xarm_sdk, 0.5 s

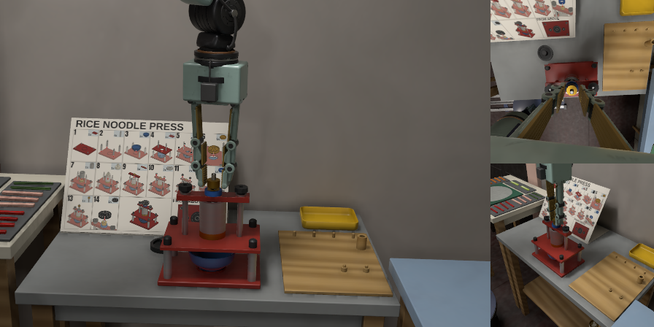R 657 198 992, 0 0 -100, 81 -58 0, 38. Camera 194 -965 1406, 40 87 -30, 91 -41 3
arm.set_servo_cartesian([657.0, 198.3, 991.7, 179.9, 0.0, 54.4])
arm.set_gripper_position(182)

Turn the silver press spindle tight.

arm.set_servo_cartesian([657.0, 198.5, 991.9, 179.9, 0.0, 100.0])
